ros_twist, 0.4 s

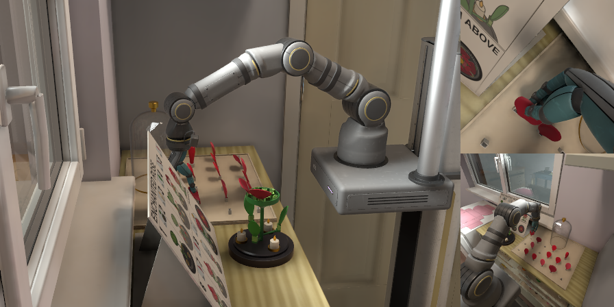R 543 121 80, -59 0 -81, 81 0 -59, 0, tips 13 35 104, 17 45 105, 3 43 106. Base. Camera 626 1455 711, -13 -92 -37, -99 13 1

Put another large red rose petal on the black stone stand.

twist: {linear: {x: -0.074, y: 0.069, z: 0.072}, angular: {x: 0.02, y: -0.05, z: -0.69}}
gripper: {position: 0.000}
thumb: {thumb_x: 0.000, thumb_y: 0.000, thumb_z: 0.000}
index: {index_x: 0.000, index_y: 0.000, index_z: 0.000}
middle: {middle_x: 0.000, middle_y: 0.000, middle_z: 0.000}
cmd_vel: {linear: {x: 0.000, y: 0.000}, angular: {z: 0.000}}
